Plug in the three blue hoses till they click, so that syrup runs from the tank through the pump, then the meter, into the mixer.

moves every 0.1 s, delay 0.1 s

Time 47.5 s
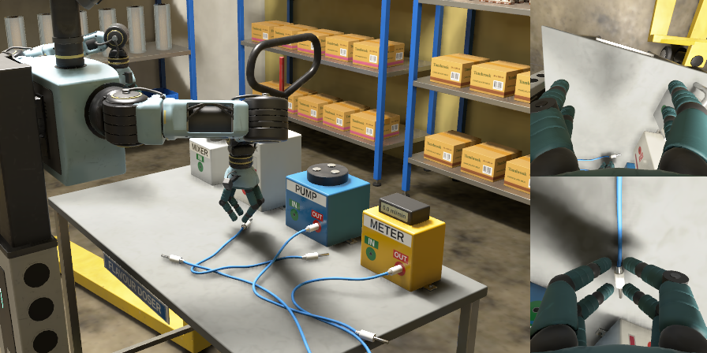C520 R487680671500600499407500538017t518482630i519515630m481515629r481484630e502598601 L398634760500600500564500577111t519566631i519434631m481434631r481566631e325600747

R499517498
R500512498
R500507498i500501500
hold
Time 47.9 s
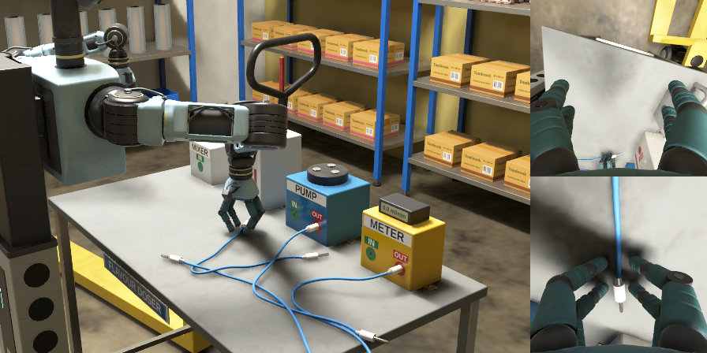C520 R487687671500600500408500540024t518480631i519520631m481520631r481479631e502601602 L398634760500600500564500577111t519566631i519434631m481434631r481566631e325600747

hold
Rt501499500m500501500
Ri500501500
hold
Rt500505500i500496500m500496500r500505500
hold
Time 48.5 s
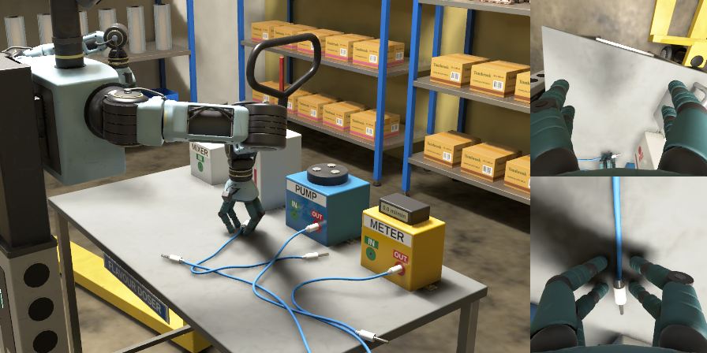C520 R487687671500600500408500540025t519479631i519520631m481521631r481479631e502602602 L398634760500600500564500577111t519566631i519434631m481434631r481566631e325599747

R500502499i500496500
Rt500505500i500496500m500496500r500505500
Rt500505500i500496500m500496500r500505500
Rt500505500i500496500m500496500
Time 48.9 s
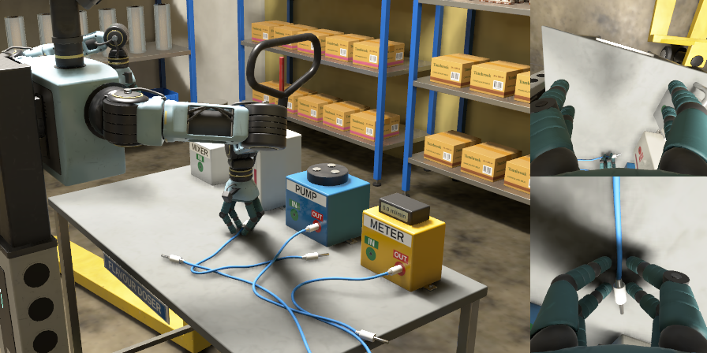C520 R487687671500600500408500540016t519484631i519517631m481517631r481483631e502602602 L398634760500600500564500577111t519566631i519434631m481434631r481566631e325599747

R499502499t500505500i500496500m500496500r500505500
Rt500505500i500496500m500501500r500499500
Rt500505500i500496500m500501500r500500499
Rt500505500i500496500r500500499
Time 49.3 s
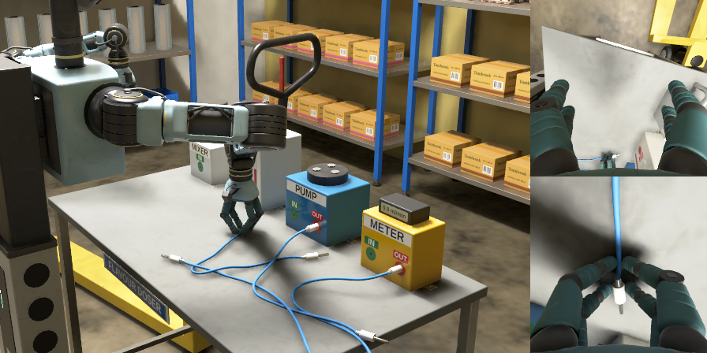C520 R487687671500600500408500540004t519491631i519511631m481515631r481485631e502602602 L398634760500600500564500577111t519566631i519434631m481434631r481566631e325599747

Rt500505500i500496500
Rt500505500i500495500r500499500
Rt500506500i500494500
Rt500506499i500493499
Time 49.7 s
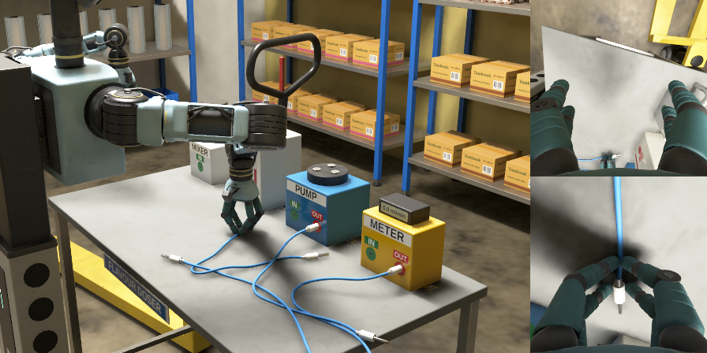C520 R487687671500600500408500540001t519494632i519510632m481516631r481485631e502602602 L398634760500600500564500577111t519566631i519434631m481434631r481566631e325599747

Rt500510495i500486494m500488496r500511497
Rt500526483i500463474m500464479r500535480
Rt500538468i500451449m500452457r500548458
Rt500540463i500449441m500451449r500549450
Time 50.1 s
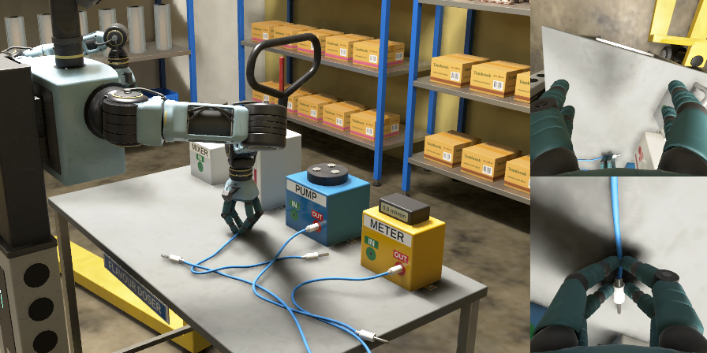C520 R487687671500600499408500540000t519494632i519510632m481513630r481487630e502602603 L398634760500600500564500577111t519566631i519434631m481434631r481566631e325599747

R500502498
R500498498e500497502
R500492499500501500500e501492499
R498481501500502500500
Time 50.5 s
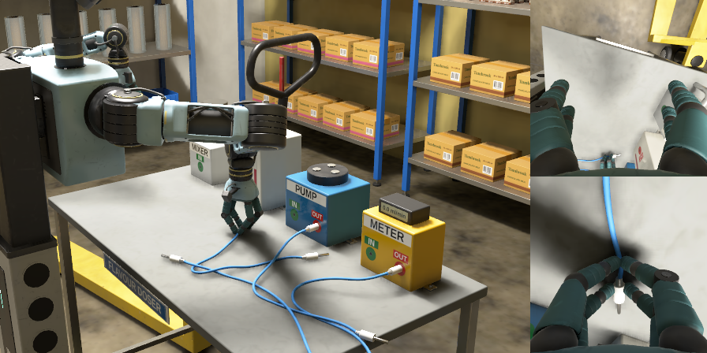C520 R486687671500600500408500540000t519495631i519509632m481512630r481489630e502601602 L398634760500600500564500577111t519566631i519434631m481434631r481566631e325599747

R494469505501505500500
R486461512501510499500
R477458520501516499500
R467462530501521499500
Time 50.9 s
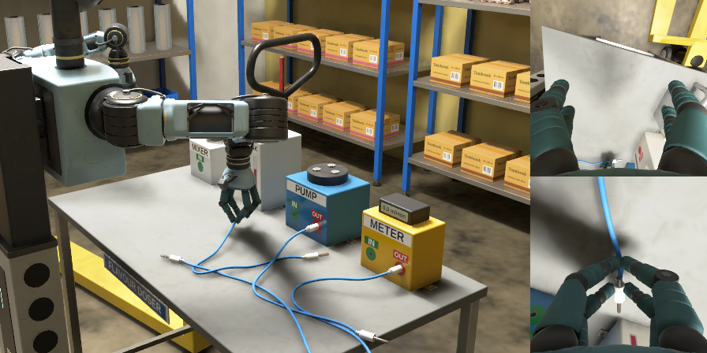C520 R484678673500600501411500546000t519496631i519509632m481512630r481489630e502598602 L398634760500600500564500577111t519566631i519434631m481434631r481566631e325600747

R459469538501525500500e492490543
R453480543501528500500e488494551
R451491546501528500500e483499557
R456502544501526499500
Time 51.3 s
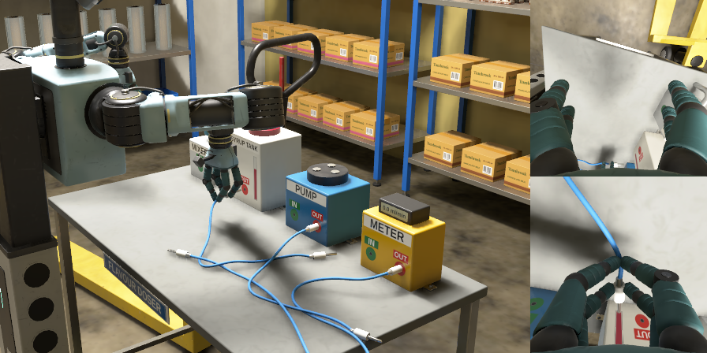C520 R472669685501600501426500567000t519496631i519509632m481512630r481489630e500594613 L398634760500600500564500577111t519566631i519434631m481434631r481566631e325600747

R466510540501522499500
R483517532501516499500
R497521525t500539465
R506520517
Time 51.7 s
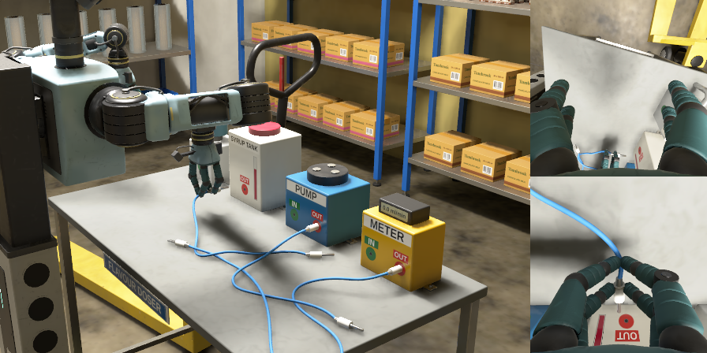C520 R462672697503600500443501582000t519496631i519509632m481512630r481489630e494596629 L398634760500600500564500577111t519566631i519434631m481434631r481566631e325600747

R509516511501502500500
R507509505
R504504502
R502501500501500500500
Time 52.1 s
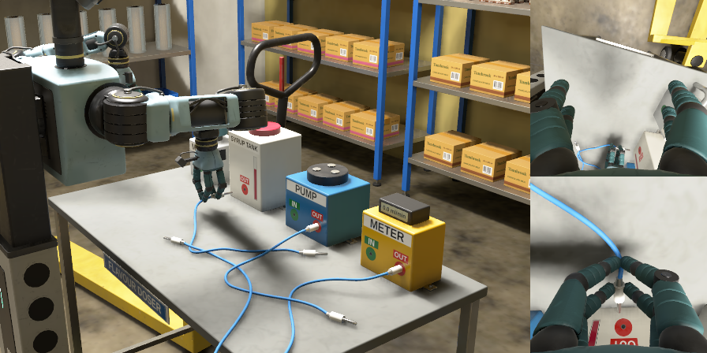C520 R464677701502600501445501584000t519496631i519509632m481512630r481489630e491600632 L398634760500600500564500577111t519566631i519434631m481434631r481566631e325600747

hold
hold
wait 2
R502500500501499500500
R505500503501498499500
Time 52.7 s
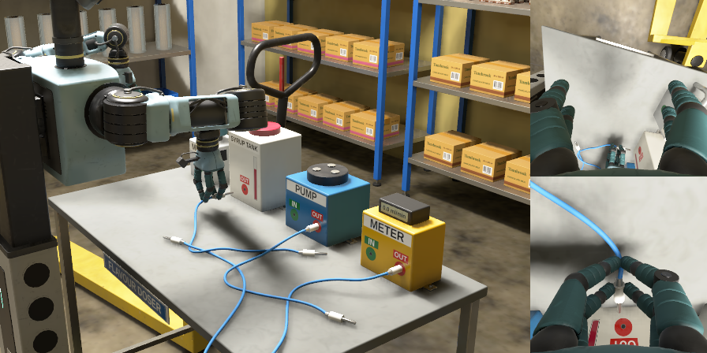C520 R465677701502600501445500584000t519496631i519509632m481512630r481489630e492600632 L398634760500600500564500577111t519566631i519434631m481434631r481566631e325600747

R511501507501497498500
R515502510501496498500
R518502512502496498500
R519502512
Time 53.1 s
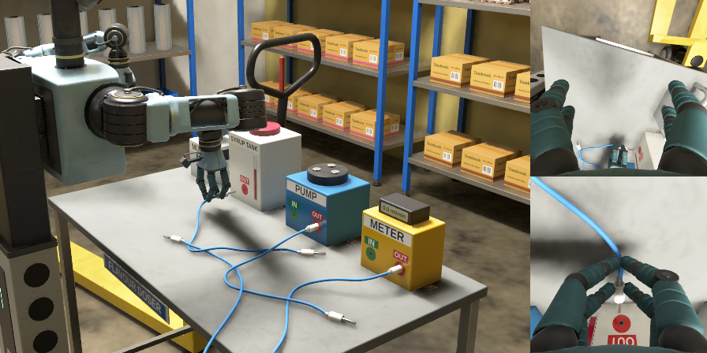C520 R467678703504600502443500582000t519496631i519509632m481512630r481489630e491601633 L398634760500600500564500577111t519566631i519434631m481434631r481566631e325600747

R518501511501498499500
R517500510
R516499510
R515499510
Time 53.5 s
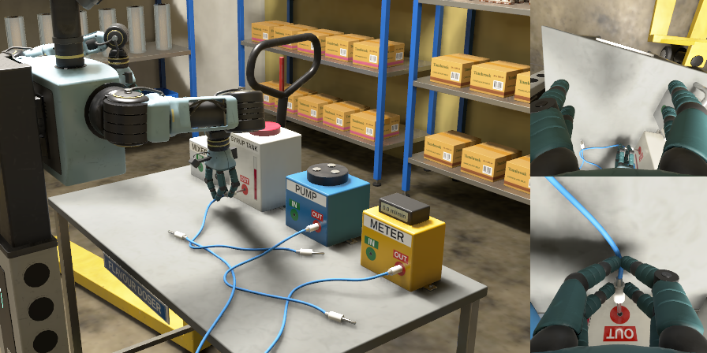C520 R473678707504600503441500581000t519496631i519509632m481512630r481489630e490602634 L398634760500600500564500577111t519566631i519434631m481434631r481566631e325600747

R515499509501500499500e495499508
R515499509
R515500509
R515500509
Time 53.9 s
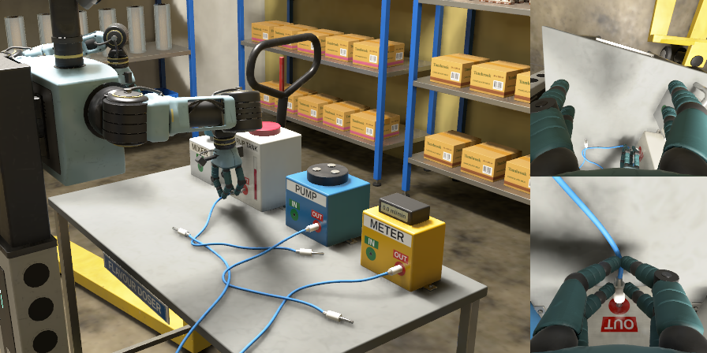C520 R477678710504600503440500580000t519496631i519509632m481512630r481489630e489602636 L397634760500600500564500577111t519566631i519434631m481434631r481566631e325599747

R516500509
R514500508
R510500505
hold
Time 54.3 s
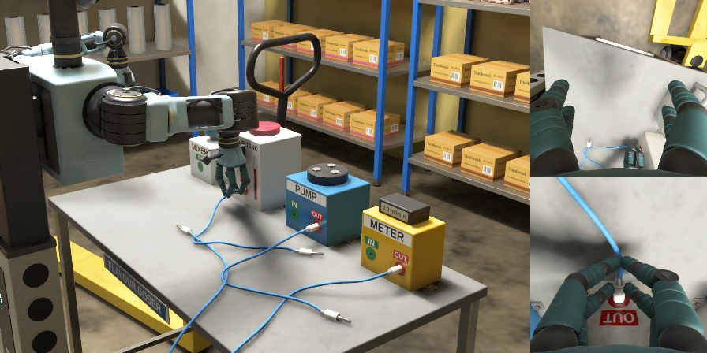C520 R479678712504600503440500580000t519496631i519509632m481512630r481489630e487602637 L397634760500600500564500577111t519566631i519434631m481434631r481566631e325599747

R506500502
R503500500
R500500498
R497500496
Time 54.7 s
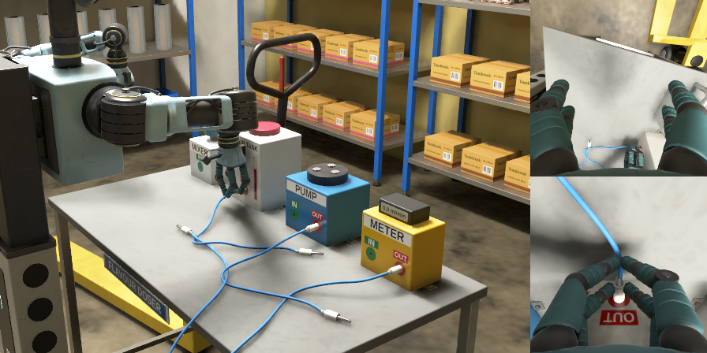C520 R479678712505600503440500580000t519496631i519509632m481512630r481489630e487602637 L397634760500600500564500577111t519566631i519434631m481434631r481566631e325599747

hold
hold
hold
hold
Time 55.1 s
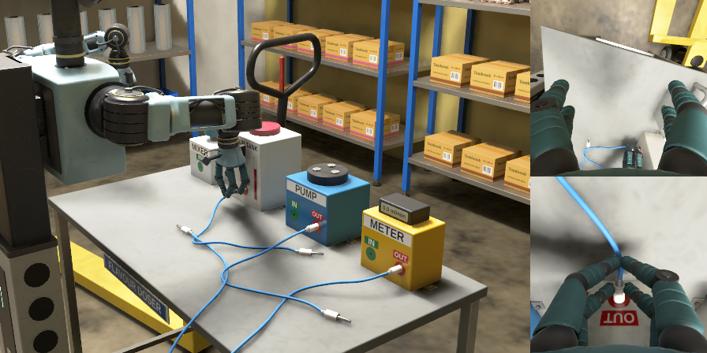C520 R479678712505600504440500580000t519496631i519509632m481512630r481489630e488602636 L398635760500600500564500577111t519566631i519434631m481434631r481566631e325599747

R498500497t500538466i500450443m500452451r500547452
Rt500527479i500458462m500460468r500539469
R498499497t500500495i500487490m500487492r500511493
Rt500479500i500515499m500512501r500487501
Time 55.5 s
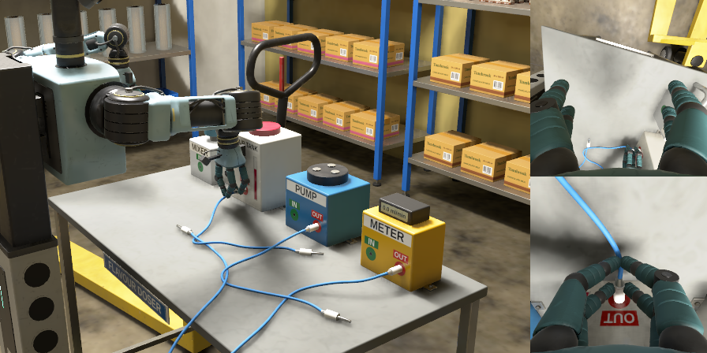C520 R479678712505600504441500580000t519496631i519509632m481513630r481489630e489602636 L398634760500600500564500577111t519566631i519434631m481434631r481566631e325599747

Rt500476501i500521500m500516501r500483501
Rt500478501i500524501m500518501r500481501
Rt500491501i500512501m500510501r500490501
Rt500499500i500504500m500503500r500497500
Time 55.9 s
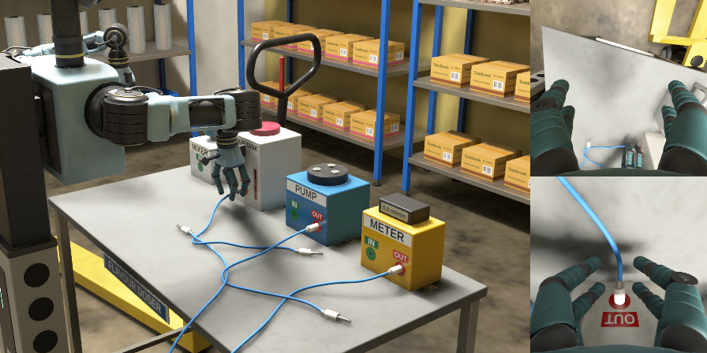C520 R478678711505600504441500580040t519471631i519528631m481528631r481472631e489602636 L398634760500600500564500577111t519566631i519434631m481434631r481566631e325599747

Ri500499500
R498495498m500499500r500501500
R496488496
R492477493500501500500
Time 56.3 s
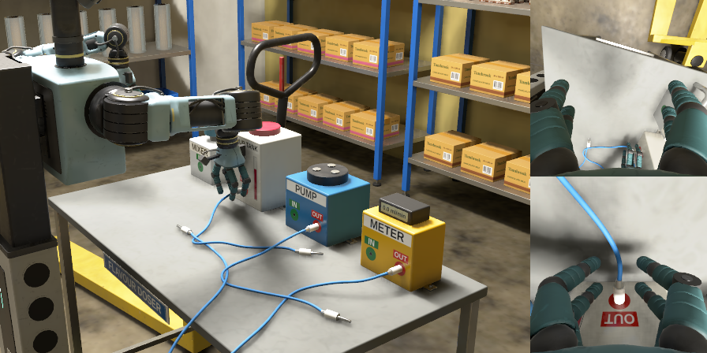C520 R478678711505600504441500580041t519471631i519529631m481529631r481471631e489602636 L398634760500600500564500577111t519566631i519434631m481434631r481566631e325599747

R487468488500503500500
R482463476500507501500e512477484 Le501500501
R482464463500512501500e516474474
R491472447499516501500
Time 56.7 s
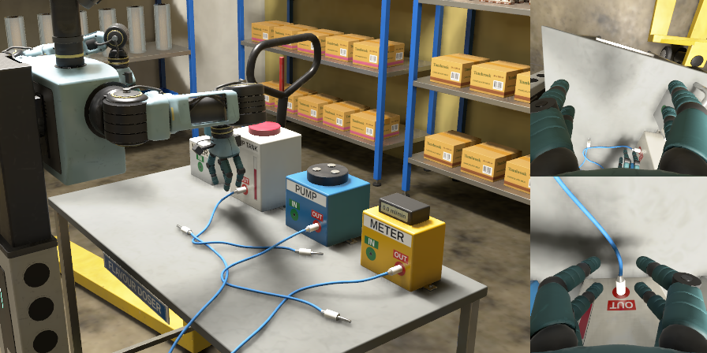C520 R474669707505600504444499583040t519472631i519528631m481528631r481472631e491597633 L398635760500600500564500577111t519566631i519434631m481434631r481566631e325599747

R503482435499518501500
R516492427499519502500
R525499423499519502500
R529502421499519502500e514497425
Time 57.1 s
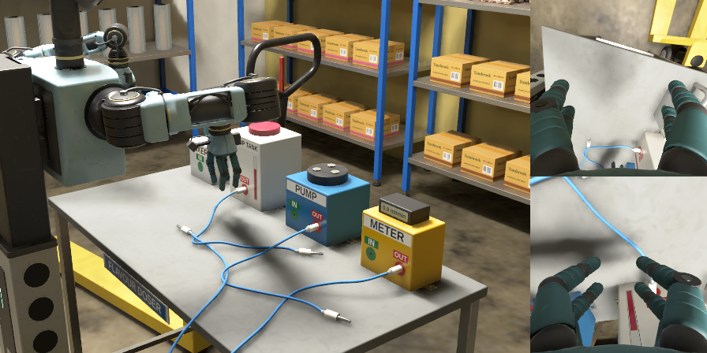C520 R476663689505600503460499592040t519472631i519528631m481528631r481472631e498591619 L398634760500600500564500577111t519566631i519434631m481434631r481566631e325600747

R531504421498519502500e508498422
R531504420498519502500e501499419
R532504421499519501500e493502419 Le500500500
R532505420499519501500e485505417
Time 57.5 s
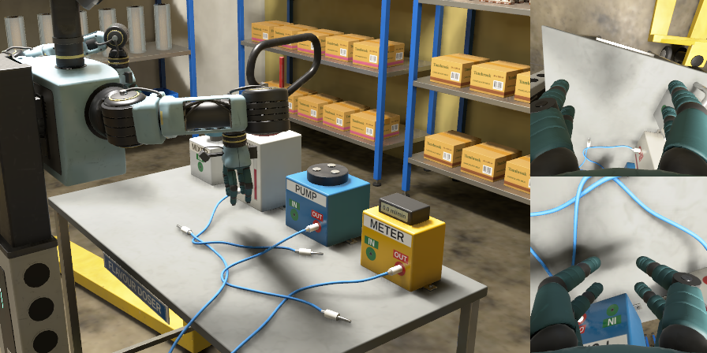C520 R486664665504600502479499598040t519472631i519528631m481528631r481472631e502591595 L398634760500600500564500577111t519566631i519434631m481434631r481566631e325599747

R532505421499519501500e478506421
R532505421499519501500
R532505421499519501500
R532505420499519501500
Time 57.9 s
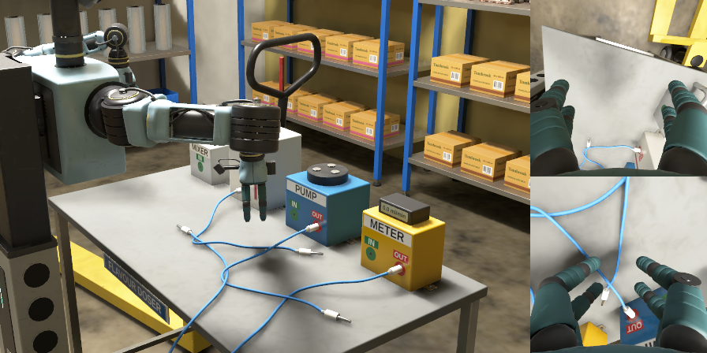C520 R497665642503600501499499600040t519472631i519528631m481528631r481472631e497592569 L398634760500600500564500577111t519566631i519434631m481434631r481566631e325599747

R532505420499520501500
R532505420499520501500e452512446
R532505420499519501500e452512454
R532505420499519501500e453511462
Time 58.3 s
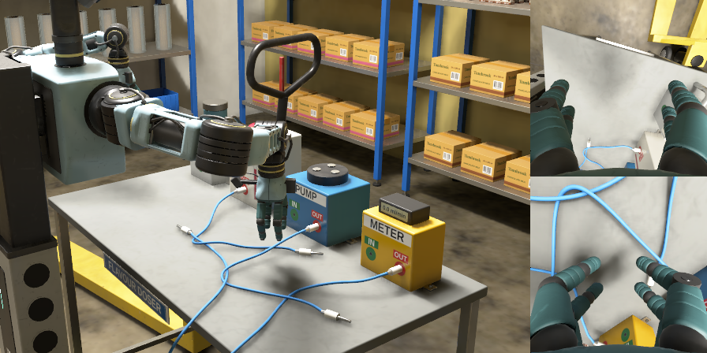C520 R508667618502600501519499598040t519472631i519528631m481528631r481472631e484595548 L398634760500600500564500577111t519566631i519434631m481434631r481566631e325599747

R532505420499519501500e456510469
R532505420499519501500
R532505421499519501500
R531505423499518500500
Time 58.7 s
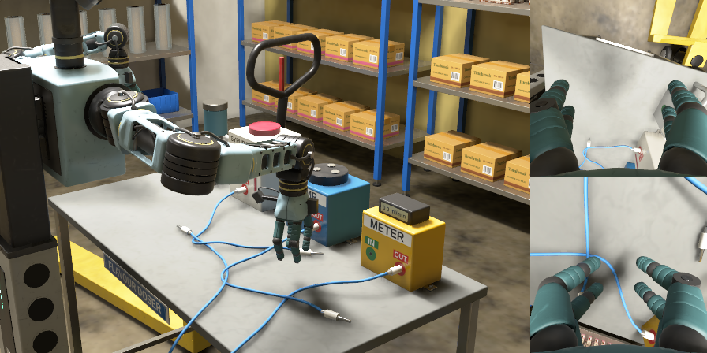C520 R518668595501600501538499592040t519472631i519528631m481528631r481472631e470598537 L398634760500600500564500577111t519566631i519434631m481434631r481566631e325600747

R529504427499518500500
R524504439499515500500
R518502453499511500500e493503497
R510501471
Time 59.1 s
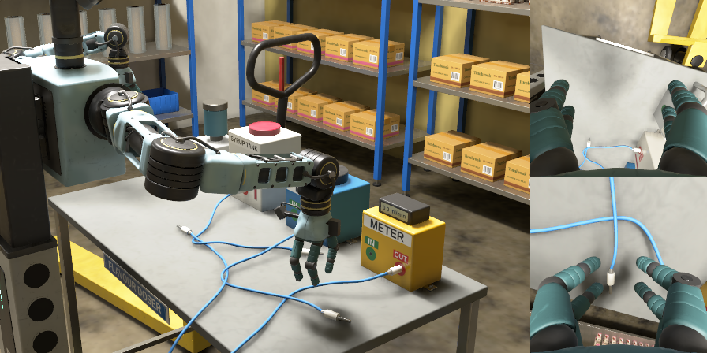C520 R528669574500600501554499584040t519472631i519528631m481528631r481472631e464599534 L398634760500600500564500577111t519566631i519434631m481434631r481566631e325600747

R505500485
hold
hold
hold
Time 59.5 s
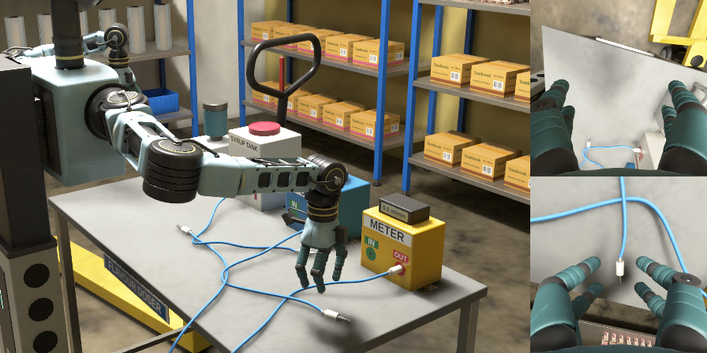C520 R530670569500600500557500582040t519472631i519528631m481528631r481472631e463600533 L398634760500600500564500577111t519566631i519434631m481434631r481566631e325600747

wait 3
R498500500
hold
hold
R499499500
hold
hold
R499504500500502500500t500505500i500495500m500495500r500504500
R500511501500504500500
R500521501500506500500t500505500i500495500m500495500r500505500
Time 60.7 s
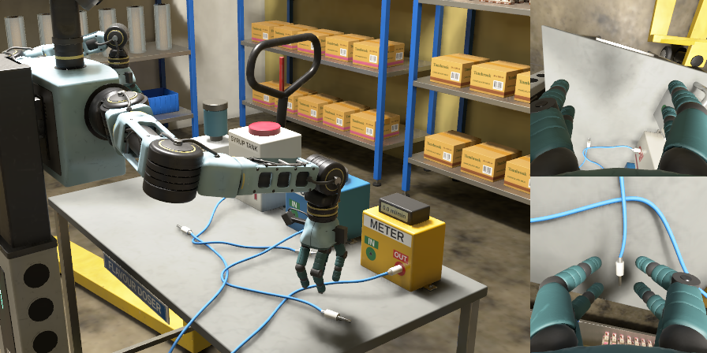C520 R530670569500600500557500582038t519473631i519527631m481528631r481472631e463600533 L398634760500600500564500577111t519566631i519434631m481434631r481566631e325600747

R501529502500508500500t500504500i500496500m500496500r500504500
R501533502500509500500t500505499i500493499m500493499r500507499
R500533502500508499500t500517493i500474489m500474489r500526490
R499529501t500506498i500491497m500491497r500509497
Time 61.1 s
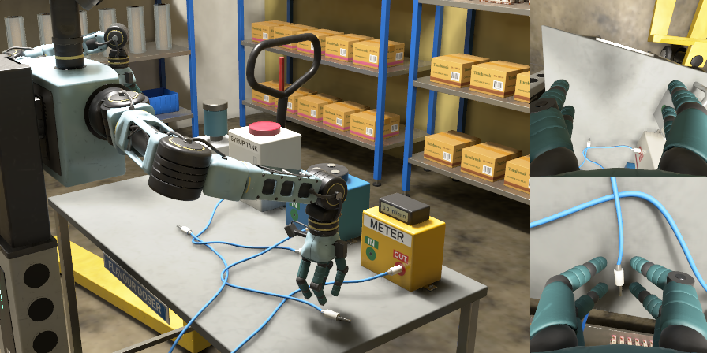C520 R530679570500600500564500577023t519480630i519519630m481520631r481480630e466599535 L398634760500600500564500577111t519566631i519434631m481434631r481566631e325600747

R499524500500503499500t500495502i500506502m500506502r500495502
R499517499
R499512500
hold
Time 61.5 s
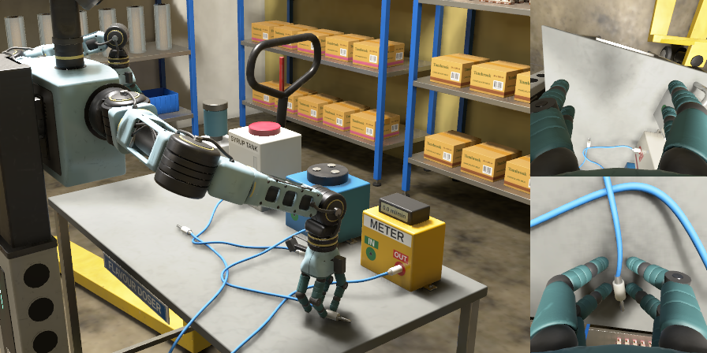C520 R530686570500600500567500574022t519480631i519518630m481518630r481482630e469599536 L398634760500600500564500577111t519566631i519434631m481434631r481566631e325600747

R499503500
hold
hold
Rt500505500i500496500m500495500r500505500
hold
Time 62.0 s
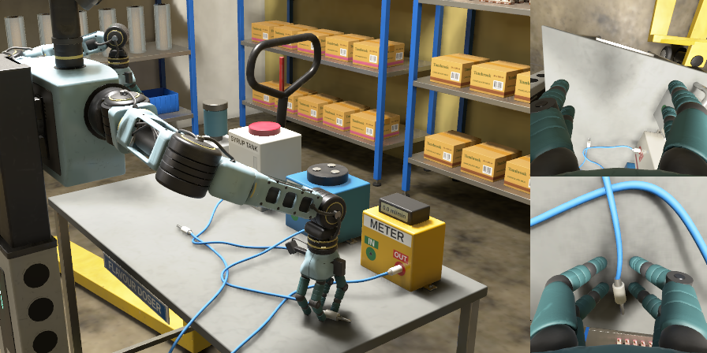C520 R530687570500600500567500574025t519479631i519520631m481520631r481480631e470599537 L398634760500600500564500577111t519566631i519434631m481434631r481566631e325600747

Ri500495500r500505500
R500502499t500505500i500495500m500495500r500505500
Rt500505500m500495500r500505500
Rt500505500i500495500m500495500r500505500
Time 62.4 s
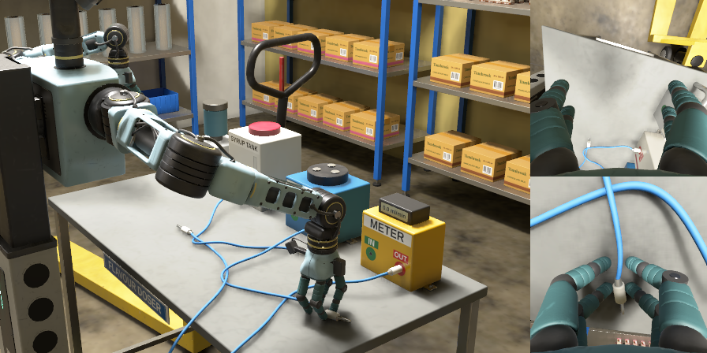C520 R530687570500600500567500574015t519484631i519516631m481516631r481485631e470599537 L398634760500600500564500577111t519566631i519434631m481434631r481566631e325600747

Rt500505500i500495500m500501500r500499500
Rt500505500i500495500r500500499
Rt500505500i500495500
Rt500505500i500495500
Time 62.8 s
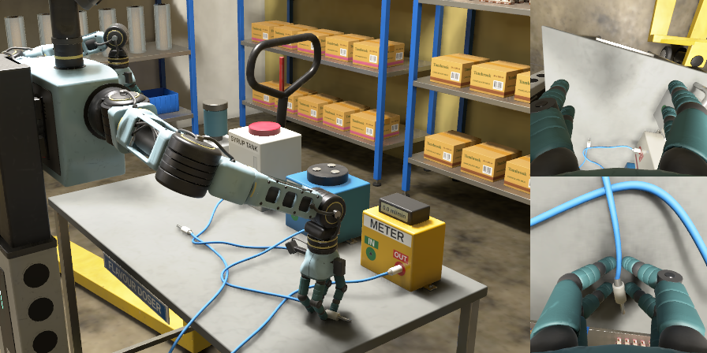C520 R530687570501600500567500574004t519490631i519511631m481515631r481485631e470599537 L398634760500600500564500577111t519566631i519434631m481434631r481566631e325600747

Rt500506500i500494500
Rt500507499i500493499
R499503499500500500500t500510495i500486493m500487495r500511496
Rt500526483i500463474m500464478r500534479
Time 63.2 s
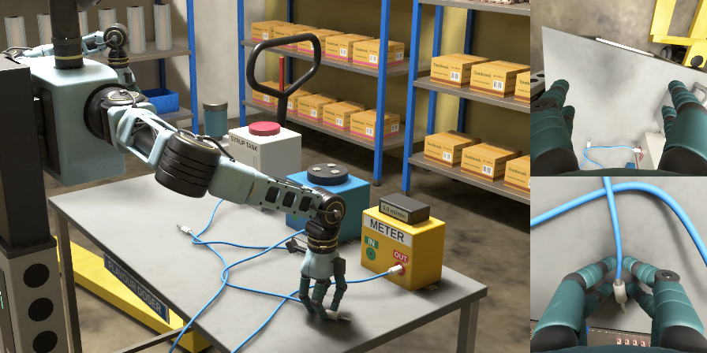C520 R530687570500600500567500574003t519492633i519511633m481516631r481485631e470599537 L397634760500600500564500577111t519566631i519434631m481434631r481566631e325600747

Rt500538469i500450450m500451456r500547458
Rt500540465i500449442m500450449r500549450
hold
R500497499
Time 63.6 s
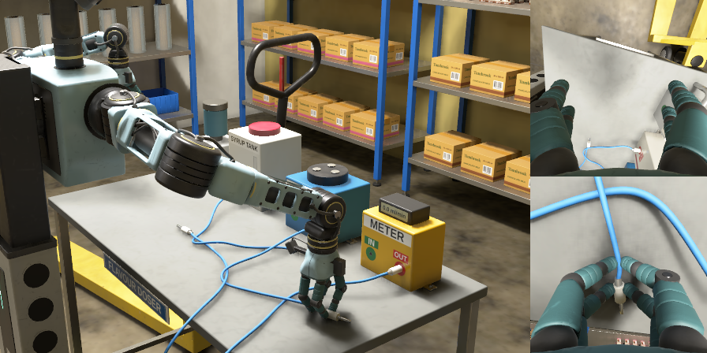C520 R530687570500600500567500574000t519492631i519509631m481512630r481489629e470599537 L398634760500600500564500577111t519566631i519434631m481434631r481566631e325600747

R500491500i500450443
R500480501500496500500
R500470504500491500500
R500465509500482500500
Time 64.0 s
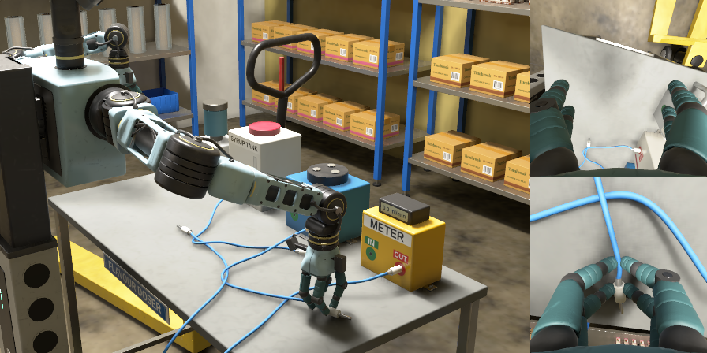C520 R531684570500600500566500575000t519492631i519509631m481512630r481489629e469599536 L398634760500600500564500577111t519566631i519434631m481434631r481566631e325600747

R500465514500473500500e497502499
R501468520500464500500
R502472524500458499500
R503479528500455499500
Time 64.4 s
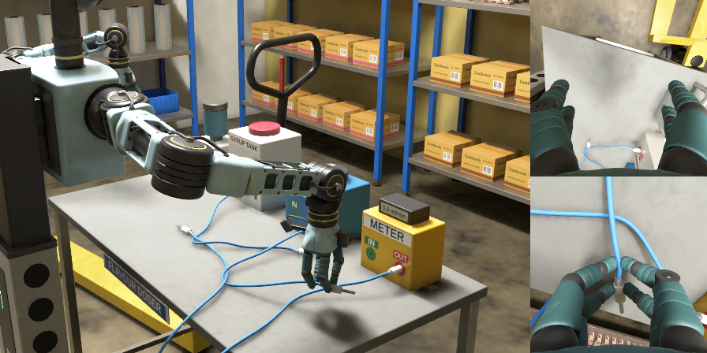C520 R531675574501600500547500588000t519492631i519509631m481512630r481489629e467599535 L398634760500600500564500577111t519566631i519434631m481434631r481566631e325600747

R503485531500454499500
R504492534500454499500
R504498536500454499500
R505503537500456499500
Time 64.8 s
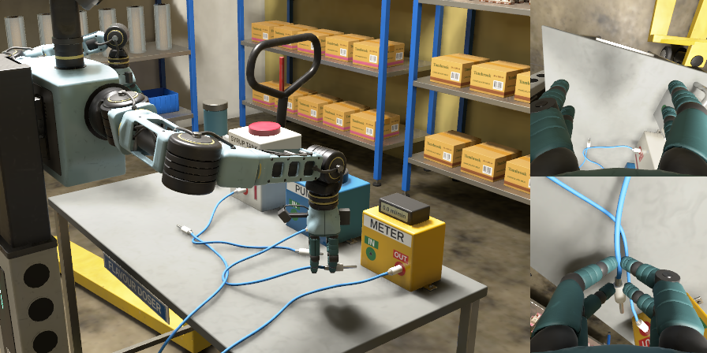C520 R532669583501600500500500600000t519492631i519509631m481512630r481489629e471598537 L398634760500600500564500577111t519566631i519434631m481434631r481566631e325600747

R507508535500460499500
R510514531500469499500
R513519526500478499500
R513519519
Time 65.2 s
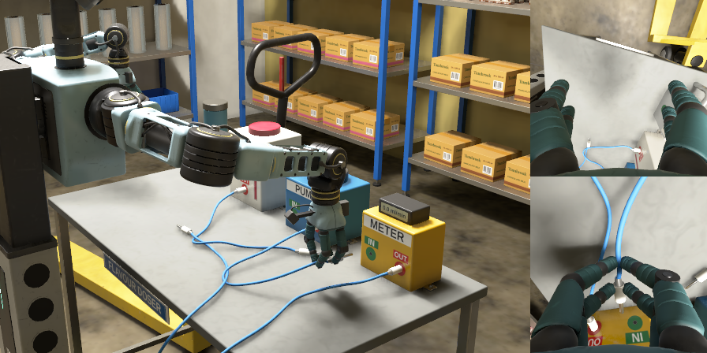C520 R534672595502600501455500589000t519492631i519509631m481512630r481489629e478597543 L398634760500600500564500577111t519566631i519434631m481434631r481566631e325600747

R511516512501494500500
R507510506
hold
R501502501
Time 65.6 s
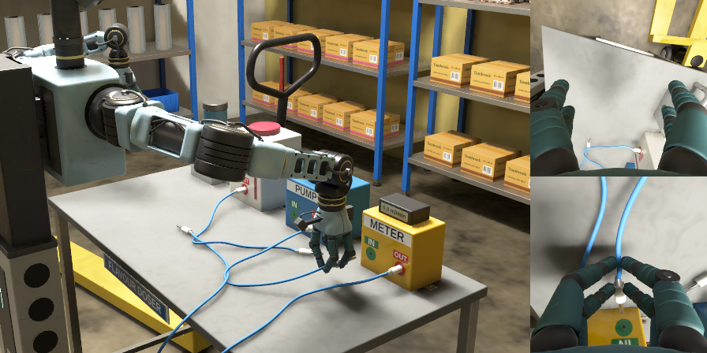C520 R538677599502600502448499585000t519492631i519509631m481512630r481489629e484597548 L398634760500600500564500577111t519566631i519434631m481434631r481566631e325600747

hold
hold
hold
R502499501
R506500503
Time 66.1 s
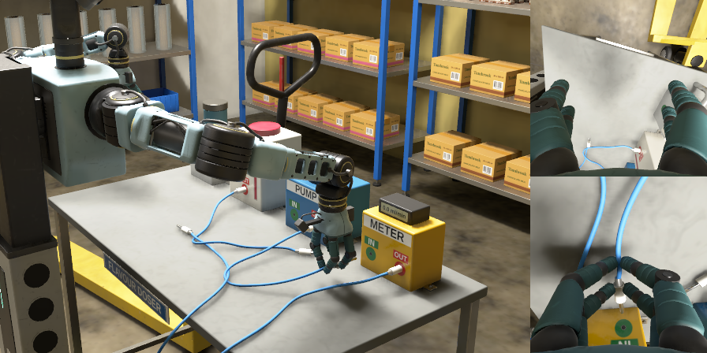C520 R538677600502600502448499585000t519492631i519509631m481512630r481489629e484597549 L398634760500600500564500577111t519566631i519434631m481434631r481566631e325600747

R512500507499500499500e511497511
R517501511e515496517
R519501513e517496520
R519501513500499499500e516497520
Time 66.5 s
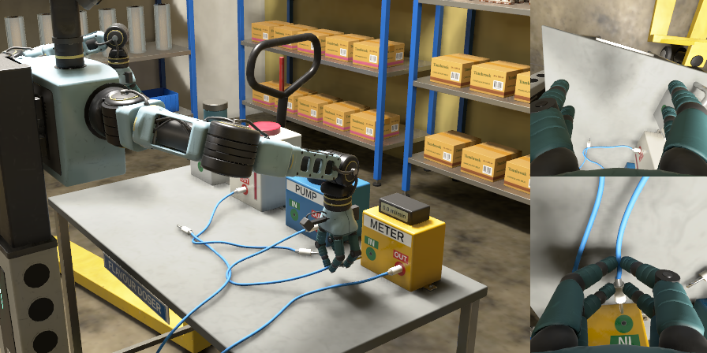C520 R542678602502600501448500585000t519492631i519509631m481512630r481489629e487597551 L398634760500600500564500577111t519566631i519434631m481434631r481566631e325600747

R518500513
R517499512
R516499511500500499500
R515499511
